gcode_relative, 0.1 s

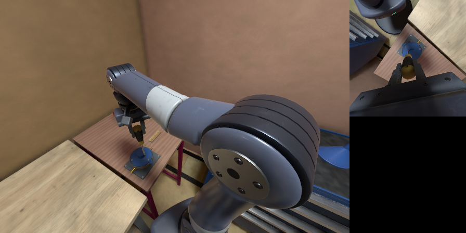R 383 124 253, 1 0 -100, -4 100 0, 31. Base. Camera 19 121 612, 71 -30 -64, -39 -92 0

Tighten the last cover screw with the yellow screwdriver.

G91 G1 X0.0 Y0.0 Z0.0 A0.0 B0.0 C0.0 S21.1
